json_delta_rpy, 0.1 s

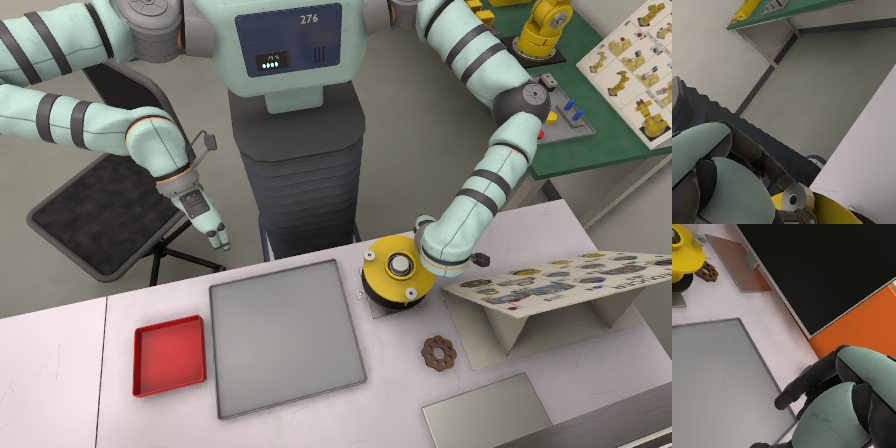R 380 -199 245, 0 0 -100, 94 35 0, 20, tips 13 17 104, 13 62 106, 6 37 62. L 428 193 138, 0 -1 -100, 98 -19 0, 11, tips 13 -23 105, 12 -56 105, 6 -38 53. Base. Camera 732 -68 832, -49 12 -86, 23 97 1

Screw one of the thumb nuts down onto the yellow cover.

{"left": {"grip": 0.14, "thumb": {"thumb_x": 0.8, "thumb_y": 1.1, "thumb_z": 0.0}, "index": {"index_x": -1.2, "index_y": -1.2, "index_z": -0.1}}}
